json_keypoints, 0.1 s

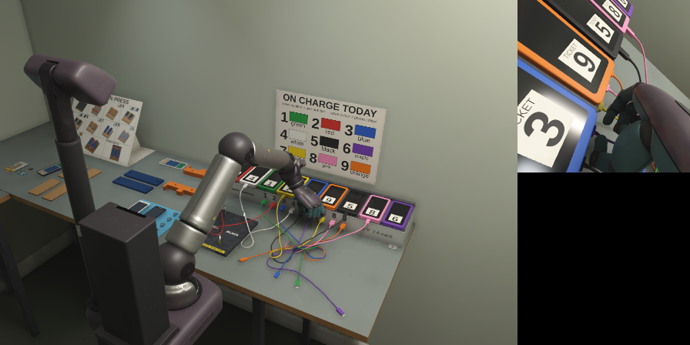R 626 -155 854, -5 0 -100, -4 -100 1, 7, tips 18 31 107, 18 62 108, 6 43 74, -10 40 66, -21 39 60. Base. Camera -622 -645 1802, 76 43 -49, 49 -87 0
{"arm": {"points": [631.9, -154.8, 973.8, 626.4, -141.8, 853.9, 625.4, -168.6, 854.0], "thumb": [18.1, 31.0, 106.7], "index": [17.8, 62.0, 107.7], "middle": [6.5, 43.5, 73.9], "ring": [-9.7, 39.8, 65.9], "little": [-21.0, 38.8, 59.7]}, "base": [0.0, 0.0, 0.000]}

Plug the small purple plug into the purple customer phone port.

{"arm": {"points": [607.3, -167.4, 1007.5, 608.7, -155.3, 887.4, 605.4, -180.9, 887.5], "thumb": [17.1, 32.0, 106.7], "index": [17.3, 62.4, 107.5], "middle": [5.7, 43.5, 74.2], "ring": [-9.8, 40.3, 65.5], "little": [-20.8, 38.7, 59.8]}, "base": [0.1, 0.0, 0.000]}
